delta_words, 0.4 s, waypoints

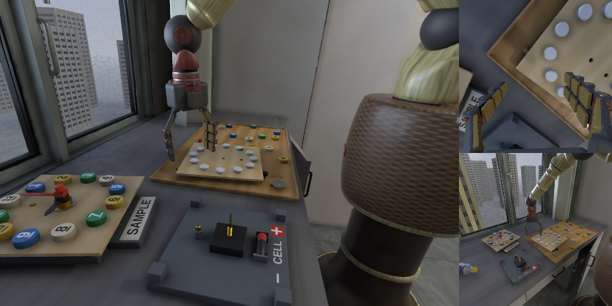R -90 244 576, 5 100 3, 79 -6 62, 102. Base. Camera 334, 2 39 92, 100 -5 0

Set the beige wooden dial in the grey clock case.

R left 12 down 22 away 18 ccw 3 B500500500
